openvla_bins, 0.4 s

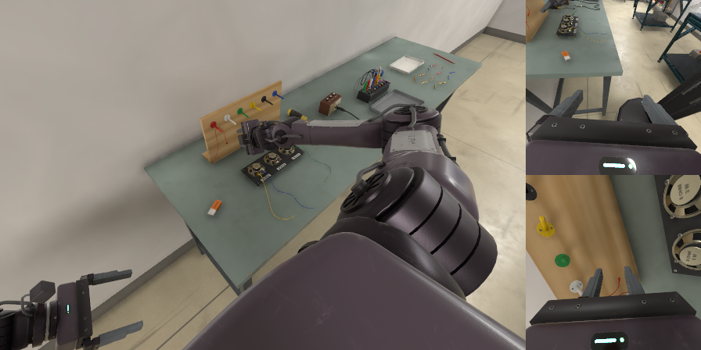R -78 -137 884, -46 -12 88, 19 96 22, 39. L -285 267 517, 73 6 68, 51 63 -59, 110. Camera 711, 0 -65 -76

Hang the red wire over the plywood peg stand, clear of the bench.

157 136 96 128 128 128 99 128 128 128 128 128 128 255
